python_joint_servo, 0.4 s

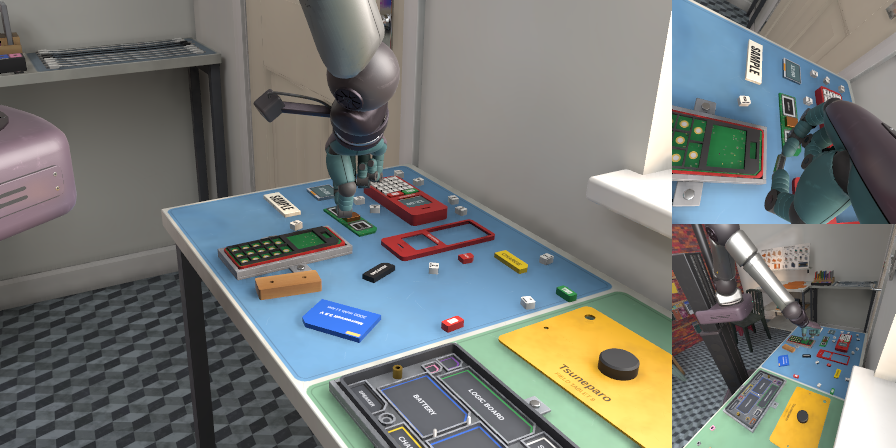R joints 56 55 28 105 42 20 -118, 491 -152 57, 1 -1 -100, 79 61 0, 7, tips 18 31 107, 18 61 108, 7 45 63, -10 42 56, -22 41 51. Torso joints 746. Base. Camera -260 -647 450, 76 51 -41, 56 -83 0
arm.servo_j([0.984, 0.964, 0.494, 1.826, 0.739, 0.346, -2.066])
arm.gripper.move(0.007)
arm.move_thumb(0.018, 0.031, 0.107)
arm.move_index(0.018, 0.061, 0.108)
arm.move_middle(0.007, 0.045, 0.063)
arm.move_ring(-0.010, 0.042, 0.056)
arm.move_little(-0.022, 0.041, 0.051)
torso.move(0.746)
base.move(0.000, 0.000, 0.000)

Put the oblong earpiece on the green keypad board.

arm.servo_j([0.860, 1.061, 0.422, 1.691, 0.573, 0.534, -2.131])
arm.gripper.move(0.000)
arm.move_thumb(0.018, 0.035, 0.104)
arm.move_index(0.019, 0.055, 0.106)
